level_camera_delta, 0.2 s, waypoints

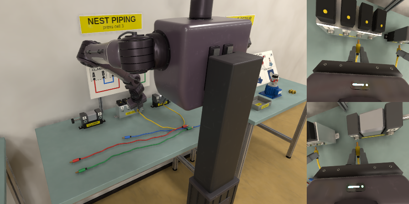R 63 637 1243, -43 87 24, 81 26 52, 12. L -97 636 1139, -4 86 50, 81 -26 52, 12. Base. Camera 702, 0 46 89, 100 -1 0

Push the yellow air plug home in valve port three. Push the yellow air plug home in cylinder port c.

R496500507500500500488 L496500507500500500488 B500500500
